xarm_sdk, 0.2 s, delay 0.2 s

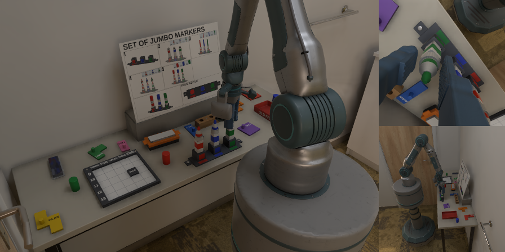R 380 -164 111, 0 1 -100, -37 93 1, 36. Base. Camera -233 610 784, 60 -56 -57, -70 -72 -2
arm.set_servo_cartesian([380.1, -163.8, 110.6, 179.6, 0.4, -158.5])
arm.set_gripper_position(338)
base.move(0.0, 0.0, 0.0)

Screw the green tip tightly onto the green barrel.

arm.set_servo_cartesian([370.0, -175.4, 109.7, 179.6, 0.6, -105.9])
base.move(0.0, -0.1, 0.0)
